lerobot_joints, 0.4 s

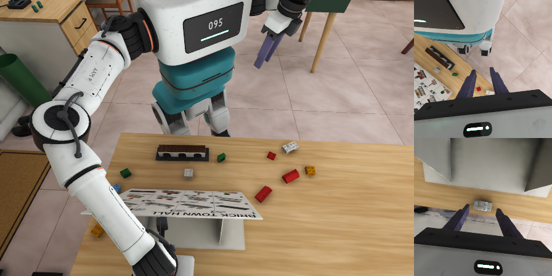R joints 93 44 -124 59 -70 64 46, 557 -419 64, 0 0 -100, 60 80 0, 80. L joints 109 44 -75 130 130 -99 -74, 236 139 340, -19 -4 -98, -23 97 0, 41. Torso joints 359. Base. Camera 614 -348 741, -46 32 -83, 56 83 1
{"right_j1.pos": 93.4, "right_j2.pos": 44.1, "right_j3.pos": -124.5, "right_j4.pos": 59.0, "right_j5.pos": -70.0, "right_j6.pos": 64.4, "right_j7.pos": 46.4, "right_grip.pos": 62, "left_j1.pos": 108.7, "left_j2.pos": 44.1, "left_j3.pos": -75.4, "left_j4.pos": 130.1, "left_j5.pos": 129.9, "left_j6.pos": -98.5, "left_j7.pos": -74.0, "left_grip.pos": 32, "t1.pos": 359.3, "forward.pos": 0.0, "left.pos": 0.0, "turn_left.pos": 0.0}

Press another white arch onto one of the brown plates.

{"right_j1.pos": 88.1, "right_j2.pos": 42.3, "right_j3.pos": -123.8, "right_j4.pos": 55.4, "right_j5.pos": -69.6, "right_j6.pos": 61.0, "right_j7.pos": 44.6, "right_grip.pos": 62, "left_j1.pos": 108.7, "left_j2.pos": 44.1, "left_j3.pos": -75.4, "left_j4.pos": 130.1, "left_j5.pos": 129.9, "left_j6.pos": -98.5, "left_j7.pos": -74.0, "left_grip.pos": 32, "t1.pos": 359.3, "forward.pos": 0.0, "left.pos": 0.0, "turn_left.pos": 0.0}
